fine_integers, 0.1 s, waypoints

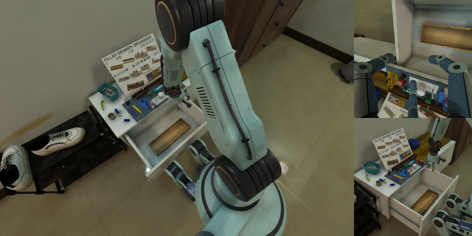R 415 -171 348, 10 -32 -94, 44 87 -25, 80, tips 0 -54 146, 39 23 147, -39 23 147. Base. Camera 71 167 1051, 34 -32 -89, -68 -73 0
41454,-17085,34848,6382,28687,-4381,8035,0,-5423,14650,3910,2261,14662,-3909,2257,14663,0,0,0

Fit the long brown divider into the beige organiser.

44499,-16915,34940,7639,27997,-4725,6737,0,-4817,14652,3211,1839,14661,-3207,1837,14662,-11,10,0
